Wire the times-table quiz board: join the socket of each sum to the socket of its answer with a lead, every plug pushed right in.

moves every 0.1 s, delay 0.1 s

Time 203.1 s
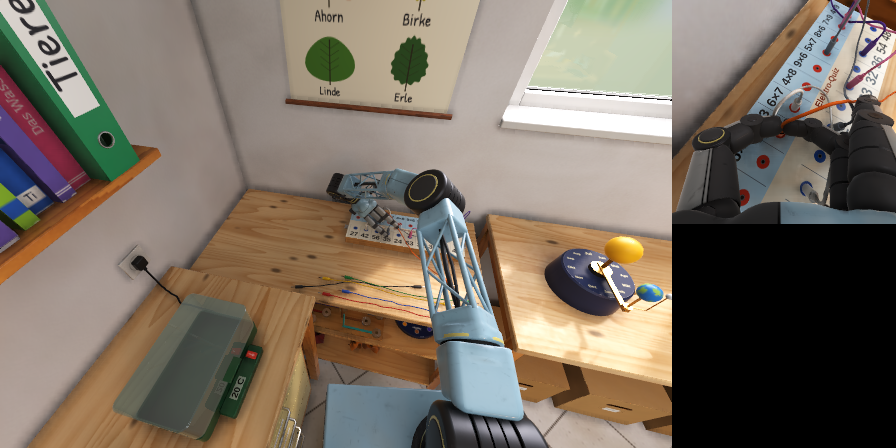C547 R552720472570570512524492403000t500486657i530602674m500508656r470594676e562617380

R500499501t500497500i500520485m500505502r500519490
R499497500500500500500t500493501i500517487m500511503r500523486
R492492498t500493501m500512503r500519487
R484485496t500494500i500507495r500511491
R475475494500500501500t500498500m500503501
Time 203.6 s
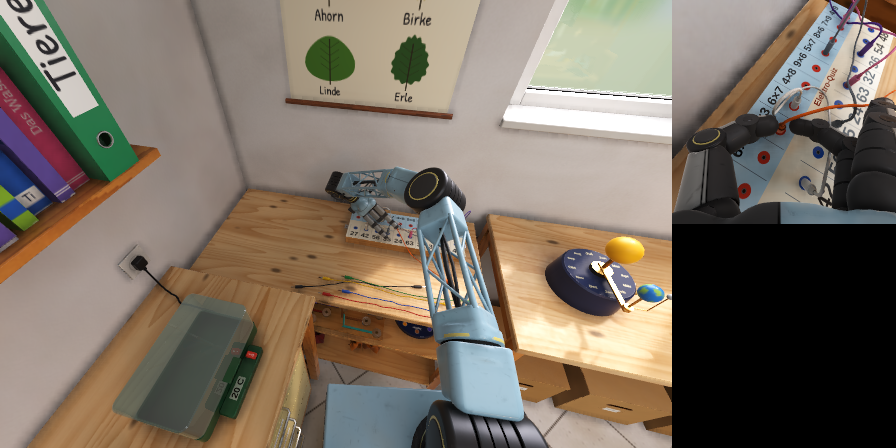C547 R550717471570570512525491403015t500480658i530615665m500518660r470621660e562615379

R471465492499500503500i500505496r500504497
R470456492497500510500i500506495m500499500
R472454492495500517500r500502498
R477454494494501523500e530474491
R480455494493501525500e535481491
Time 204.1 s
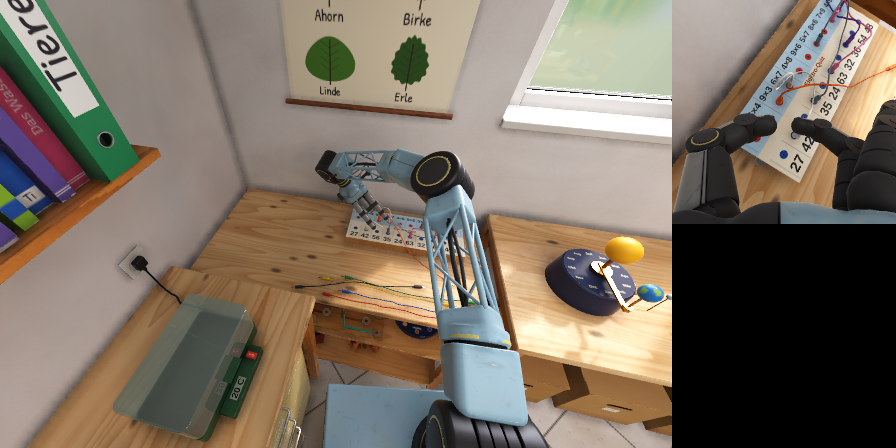C547 R535698467557581509526492404018t500479658i530623658m500519660r470625657e562602377

R483454494492500526500
R488452493493500524500
R498451489495500518500
R509454484497501510500
R526471475497502501500
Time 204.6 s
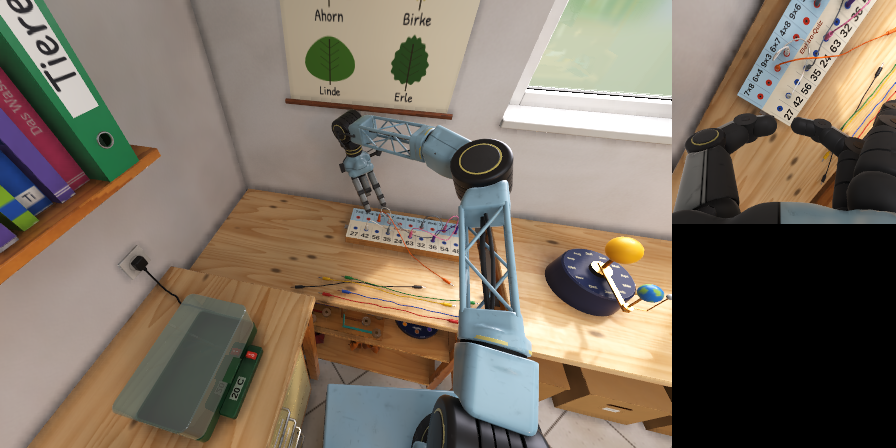C547 R529673462524597500529493405017t500479658i530623658m500519660r470625657e579592371

R542489467497504495500
R550500463497507492500
R551501462497510491500
R549501463497513490500e524484482
R549501465497515489500e520487484
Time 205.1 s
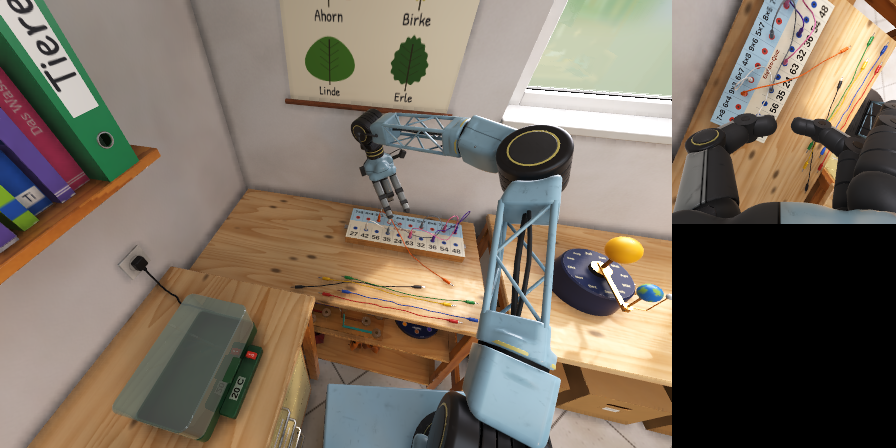C547 R550669444533594494517487402017t500479658i530623658m500519660r470625657e595579360

R548501465497516489500
R547503466498517490500
R546506467498519490500
R546510468498520491500
R544516469497520492500e517502492
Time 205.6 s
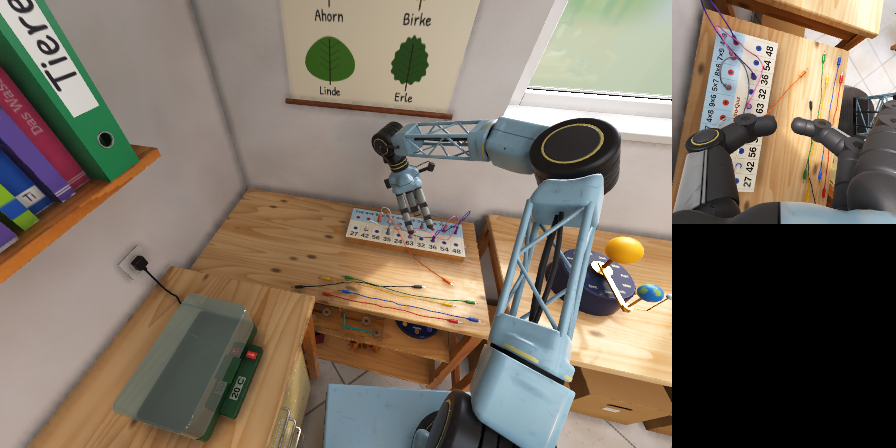C547 R574670426545587479484485402017t500479658i530623658m500519660r470625657e604571351

R542521470496520492500e517509496
R539529473496521493500e515516501
R534536477496521493500e514521504
R529543480496520494500e511529510
R523550484495519495500e509536514
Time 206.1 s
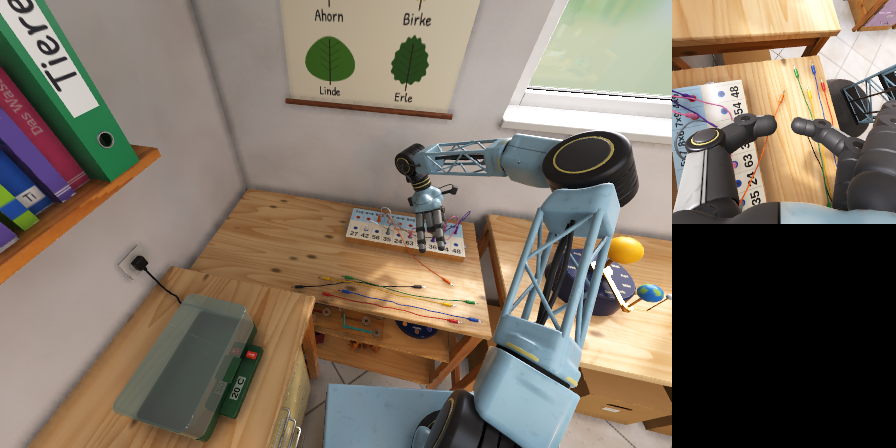C547 R594684411544579458448484416017t500479658i530623658m500519660r470625657e613576349

R516555490495518495500e505544518
R510557494496516495500
R506555497497513495500
R503550498497510496500
R501539499498507497500
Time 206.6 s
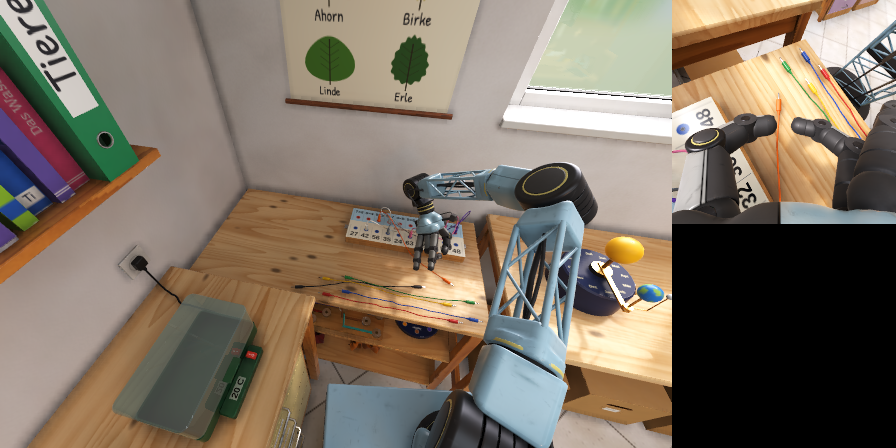C547 R600712407535572440425483436017t500479658i530623658m500519660r470625657e615598358

R500528500499504498500
R500514500
hold
hold
hold
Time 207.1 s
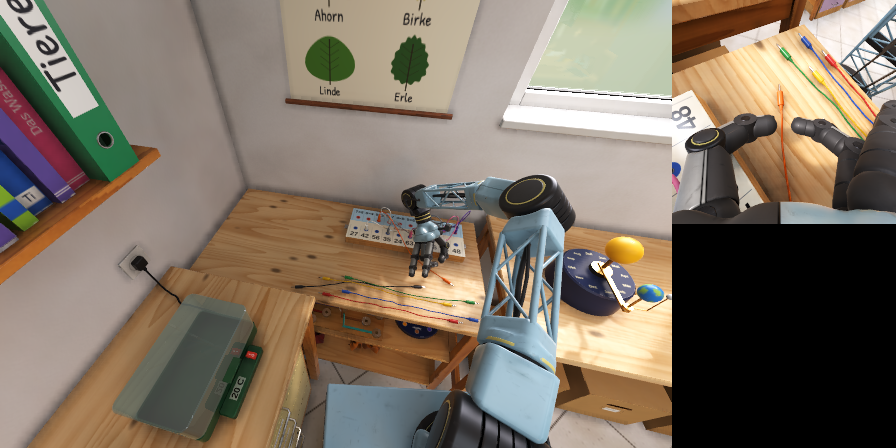C547 R601723406534569436421484441017t500479658i530623658m500519660r470625657e613608362

hold
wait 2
R503503496500499500500
R506508490500497500500
R510512485501493500500e511498493
R511515483501491501500
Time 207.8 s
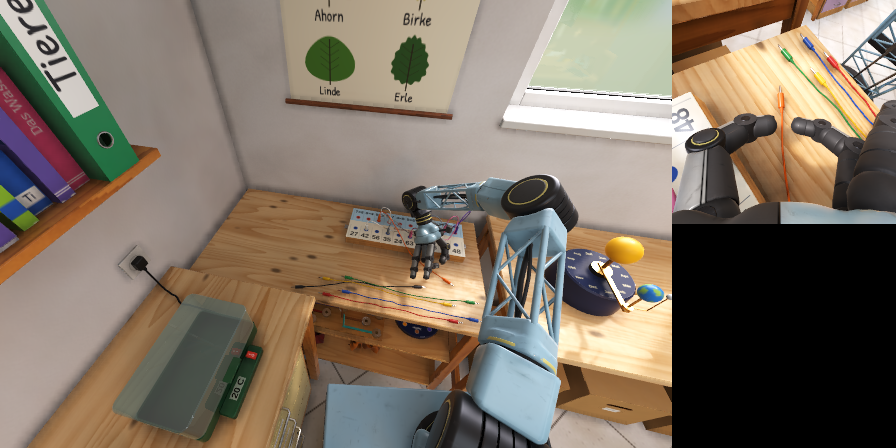C547 R602724404535570437422484439017t500479658i530623658m500519660r470625657e614608361

R512518482500493501500
R512520482500496500500
R509518487
R505513492
R502507498
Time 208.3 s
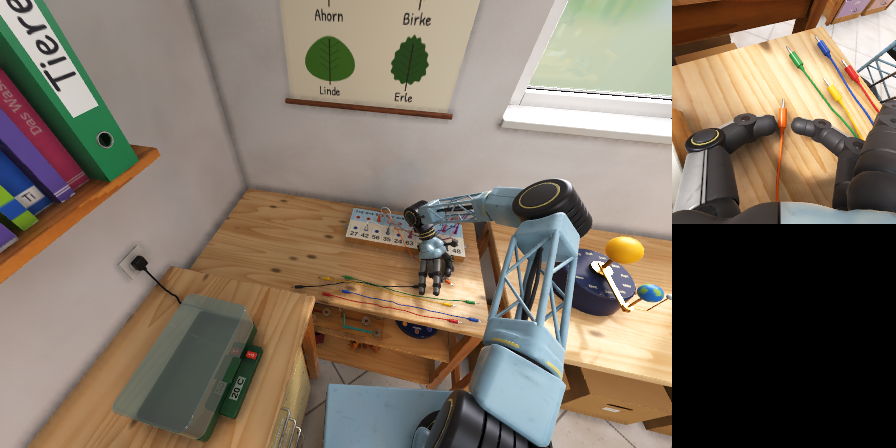C547 R607733396541570442429484431017t500479658i530623658m500519660r470625657e619609358

hold
hold
R500500500t500501500m500498500
R500499499t500504500m500495500
Rm500495500
Rt500504500m500495500
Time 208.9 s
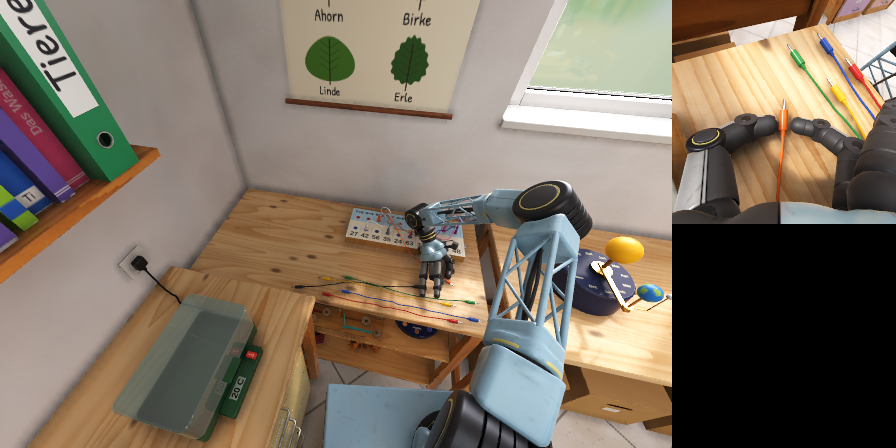C547 R608735395541570442429484431014t500480658i530623658m500517660r470625657e620610358

R500500500t500504500m500495500
Rt500504500m500495500
Rt500504500m500495500
R500501500t500505497i500499500m500491495r500497502
Rt500510493i500496503m500483488r500493506
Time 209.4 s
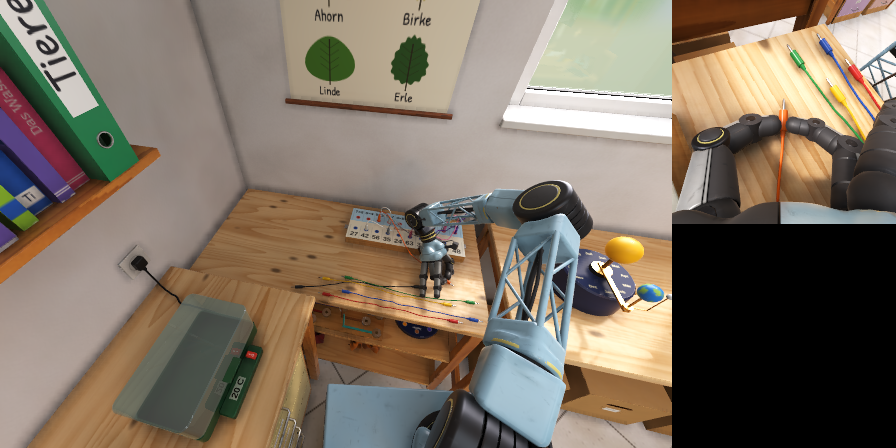C547 R608734395541570442429484431005t500485659i530623658m500512661r470625657e620609358

Rt500515490i500493506m500475483r500493506
Ri500494505r500492506
Ri500495504r500492506
Ri500495504r500492506
Ri500495503m500475483r500492506
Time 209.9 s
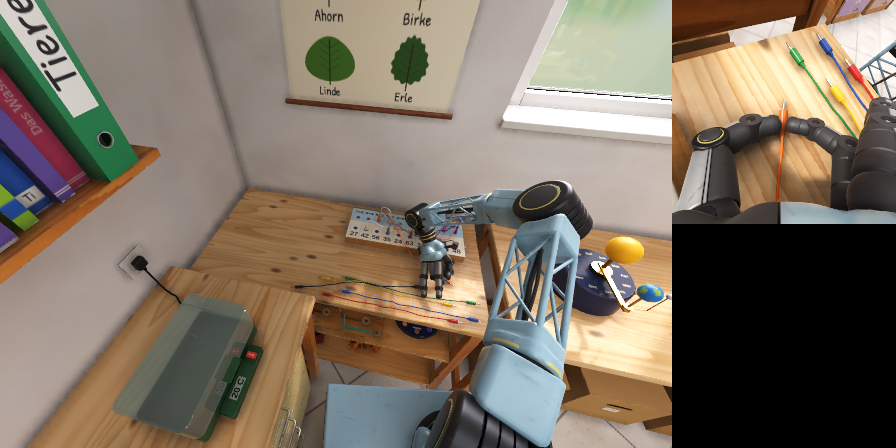C547 R608734395541570442429484431004t500485659i530613667m500512661r470618662e620610358

hold
hold
R501491500t500516490i500503498r500492505
R500480500502498499500
R496467502505496500500r500492505e503469490
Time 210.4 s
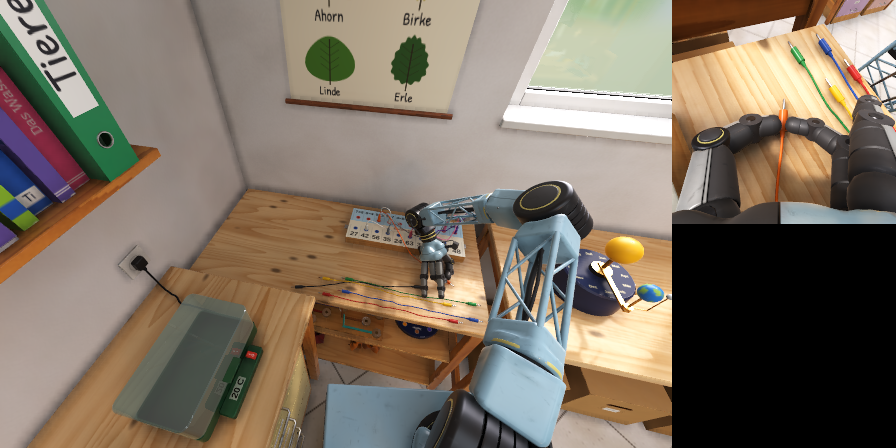C547 R608733395540570441429483431004t500485659i530603673m500512661r470614666e620609357

R490459505507493501500r500492505e503461486
R480457511510491503500r500492505e500457485
R470461517513490506500r500492505e498459485
R463469523514489509500r500493504e499467486
R459477525514490511500e501477488
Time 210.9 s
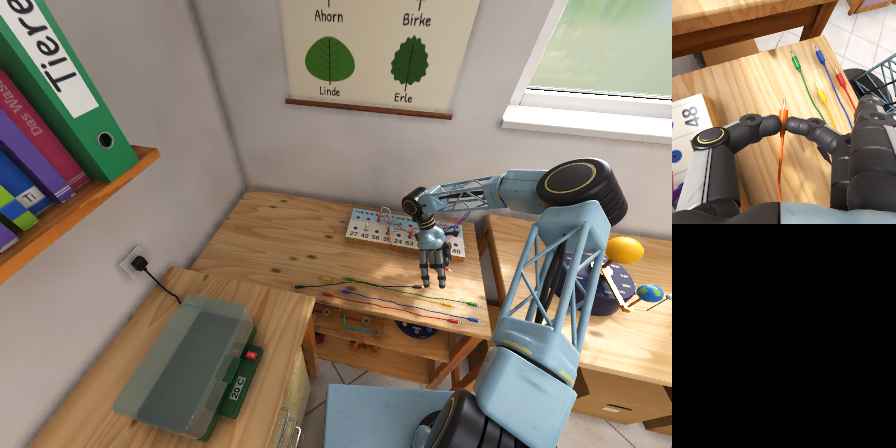C547 R601714400544580459439492421004t500485659i530604673m500512661r470601674e620589351

R458484526514491513500
R458488527515492515500
R458492527515493517500
R458495527514494518500
R459497527514495519500e521512490
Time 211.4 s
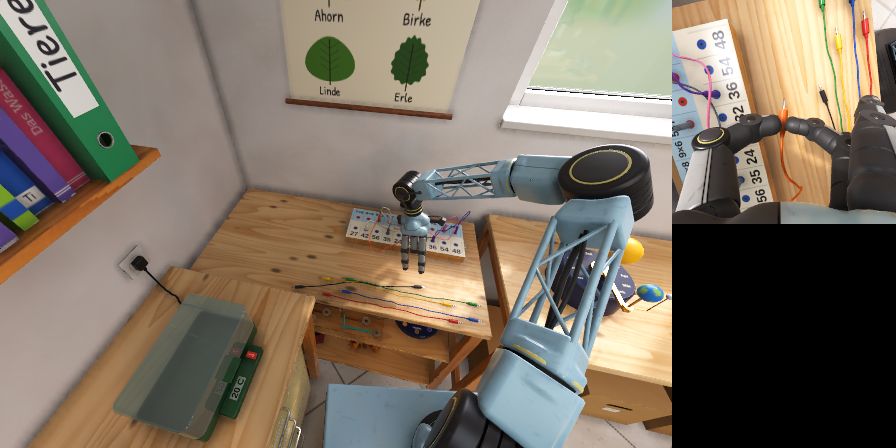C547 R578706415528595488454502411004t500485659i530604673m500512661r470597676e622581346

R459499527514495521500
R460501527513496522500
R460501528513498522500
R460502528513499522500
R460502527512500523500
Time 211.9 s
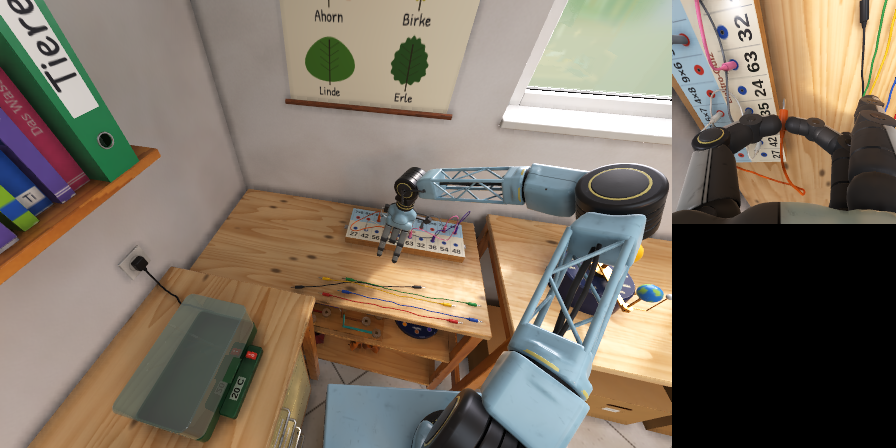C547 R556705430494599512458509410004t500485659i530604673m500512661r470597676e631590342

R460503527511501523500
R460504529510501523500e517552501
R460507530509502523500
R462510532508504522500
R467515531507505520500
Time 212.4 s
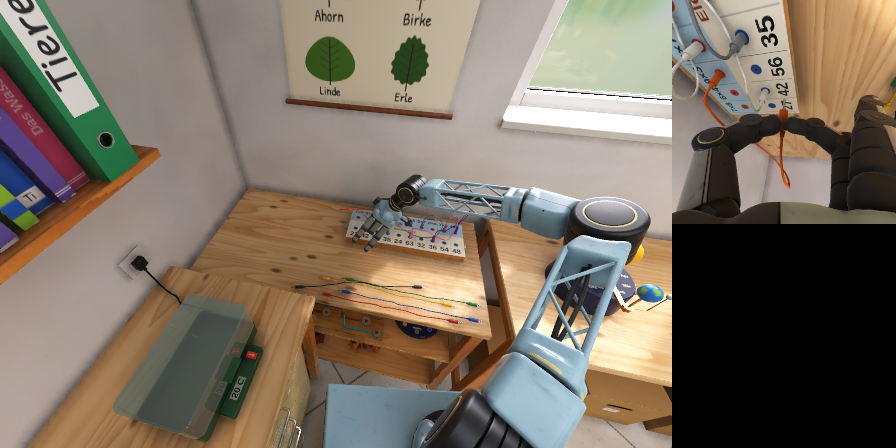C547 R534706445459586529454508412004t500485659i530604673m500512661r470597676e638611343

R475520529504506517500
R488521523502506512500
R496518516501505508500
R500511508
hold
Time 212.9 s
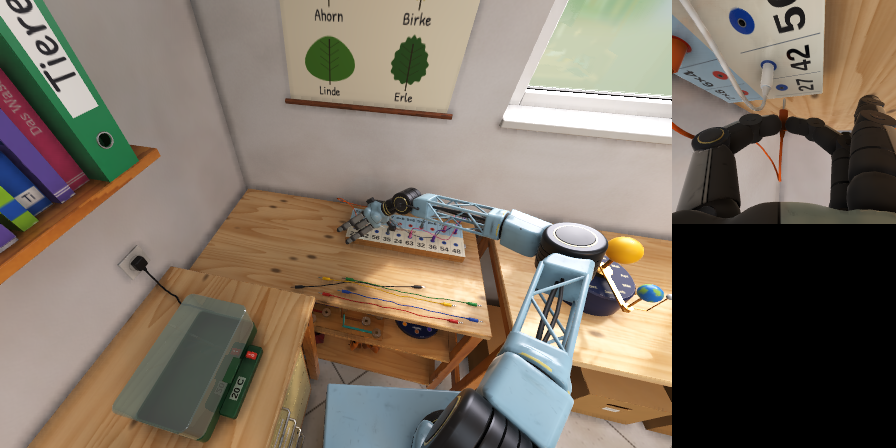C547 R523714458442572539445500417004t500485659i530604673m500512661r470597676e637633347

R501502500
hold
hold
hold
hold
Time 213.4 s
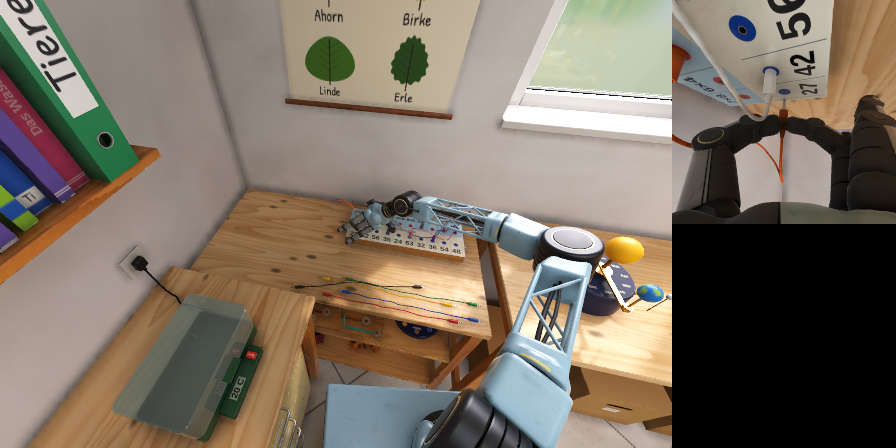C547 R524715459441571539444500417004t500485659i530604673m500512661r470597676e637635347

hold
R500501500501500501500
R500502500502499501500
R500504500502498500500
R500504500502498500500
R499504500
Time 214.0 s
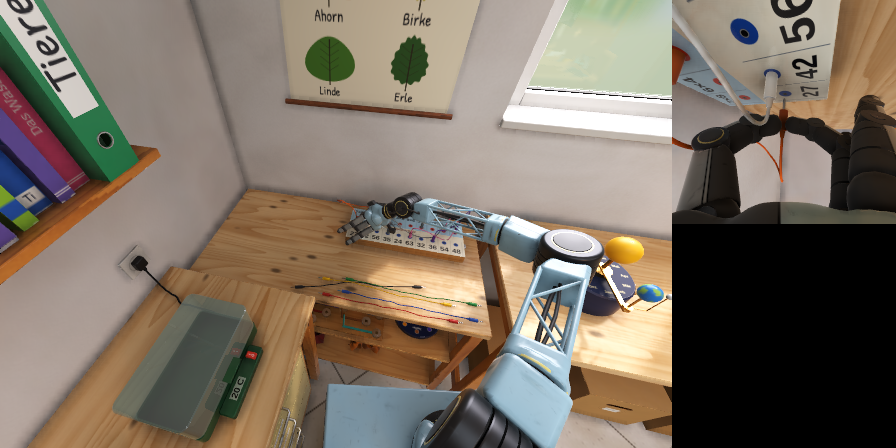C547 R523716459440570540446502416004t500485659i530604673m500512661r470597676e637637346

R500504500
R500504500
R500503500
R500503500
R500503500
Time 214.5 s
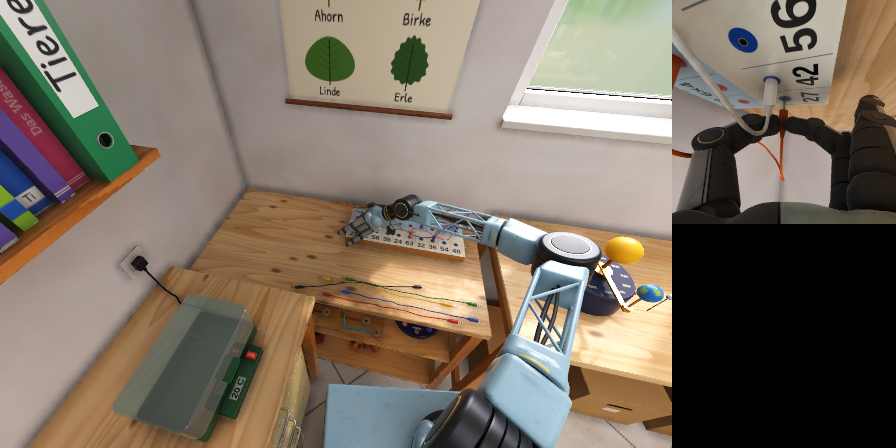C547 R523718459440569540446502416004t500485659i530605673m500512661r470597676e637639346

R500503500
R500503500
R500504500
R500505500
R500505500
